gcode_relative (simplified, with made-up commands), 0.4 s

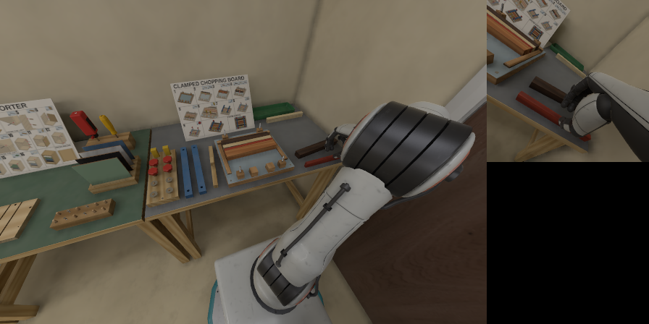R 408 -458 69, 18 -2 -98, 98 -1 18, 23, tips 21 44 176, 33 88 178, 9 88 178, -14 57 94, -31 56 85. Base. Head -19 47. Camera 16 128 596, 65 -22 -73, -33 -94 0

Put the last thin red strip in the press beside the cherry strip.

G91 G1 X1.4 Y1.4 Z-26.1 A0.0 B0.0 C0.0 S22.9
